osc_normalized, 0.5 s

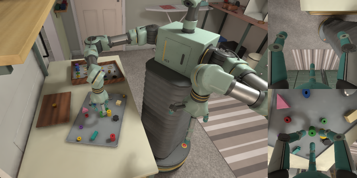R 504 -165 66, 0 0 -100, -69 73 0, 42, tips 0 -29 147, 25 14 146, -25 15 146. L 363 270 240, 0 0 -100, 0 -100 0, 142, tips 0 82 147, 71 -41 147, -71 -41 147. Base. Camera 802 388 764, -53 -53 -66, -72 69 3

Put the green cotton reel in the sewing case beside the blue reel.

[-0.002, -0.015, -0.003, 0.000, 0.000, 0.000, 0.41, 0.000, 0.000, 0.000, 0.000, 0.000, 0.000, 0.000, 0.000, 0.000, -0.001, -0.002, 0.001, 0.000, 0.000, 0.000, -1.00, 0.000, 0.000, 0.000, 0.000, 0.000, 0.000, 0.000, 0.000, 0.000, 0.000, 0.000, 0.000]
